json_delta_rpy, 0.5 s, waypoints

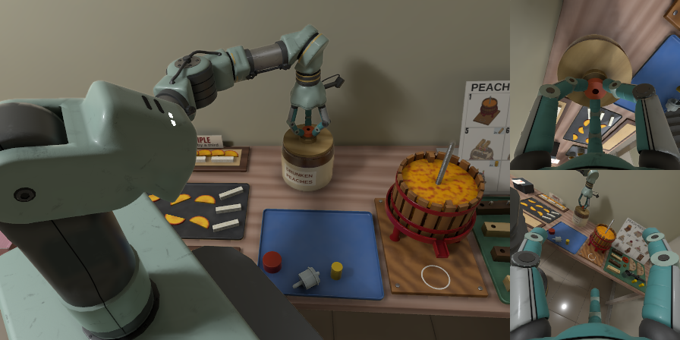R 339 -319 1214, 47 82 -33, 84 -52 -11, 142, tips 0 -82 147, 71 41 147, -71 41 147. L 612 379 953, 2 -1 -100, 28 -96 2, 25, tips 0 21 145, 17 -10 144, -18 -10 144. Base. Camera 38 -217 1606, 39 60 -70, 79 -60 -7

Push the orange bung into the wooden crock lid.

{"right": {"position": {"x": 1.3, "y": 0.1, "z": 0.0}, "rotation": {"roll": 0.0, "pitch": 0.2, "yaw": 0.0}}, "left": {"position": {"x": -0.7, "y": 0.1, "z": -21.6}, "rotation": {"roll": 0.1, "pitch": 0.5, "yaw": 0.0}, "grip": 0.07, "thumb": {"thumb_x": 0.0, "thumb_y": -28.6, "thumb_z": -17.2}, "index": {"index_x": -34.0, "index_y": 20.0, "index_z": -27.0}, "middle": {"middle_x": 34.0, "middle_y": 19.0, "middle_z": -27.0}}, "base": {"forward": -0.3, "left": -0.1, "turn_left": 0.0}}
